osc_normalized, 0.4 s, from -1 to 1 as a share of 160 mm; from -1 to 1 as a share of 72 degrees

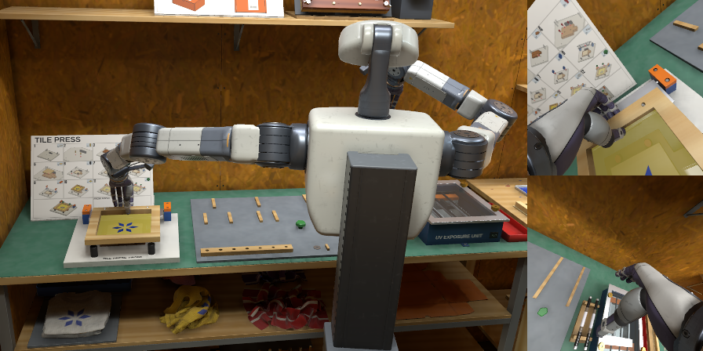R 612 -125 405, 0 0 -100, 100 0 0, 96, tips 15 -12 123, 21 106 124, 4 106 125, -13 107 122, -28 104 102. L 495 709 78, -8 -6 -99, -98 -18 9, 22, tips 15 -26 125, 21 -64 125, 4 -63 125, -12 -63 121, -28 -61 109. Base. Camera -1201 210 869, 93 3 -36, 4 -100 4

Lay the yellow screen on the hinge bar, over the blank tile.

[0.000, 0.000, 0.000, 0.000, 0.000, 0.000, -1.00, 0.000, 0.000, 0.000, 0.000, 0.000, 0.000, 0.000, 0.000, 0.000, 0.000, 0.000, 0.000, 0.000, 0.000, 0.000, 0.000, 0.000, -0.043, 0.000, 0.000, 0.000, 0.85, 0.000, 0.000, 0.000, 0.000, 0.000, 0.000, 0.000, 0.000, 0.000, 0.000, 0.000, 0.000, 0.000, 0.000, 0.000, 0.000, 0.000, 0.000]
